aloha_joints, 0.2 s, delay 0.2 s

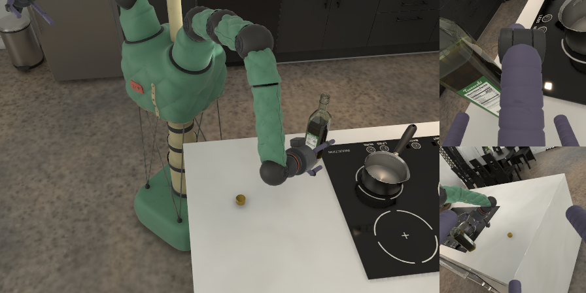R joints 1 -2 17 105 68 69 58, 468 -26 524, 16 97 -16, 99 -15 9, 102. L joints 60 48 -2 80 113 -93 -32, 110 723 153, -93 12 -34, 13 99 -1, 101. Torso joints 369. Camera 984 1026 1100, -53 -43 -73, -62 78 -1
[1.042, 0.832, -0.041, 1.392, 1.969, -1.627, -0.552, 0.99, 0.023, -0.042, 0.298, 1.829, 1.184, 1.203, 1.015, 1.00, 0.369]

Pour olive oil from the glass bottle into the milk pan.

[1.035, 0.883, -0.017, 1.367, 2.042, -1.710, -0.453, 0.99, 0.022, -0.042, 0.298, 1.829, 1.184, 1.204, 1.015, 1.00, 0.369]
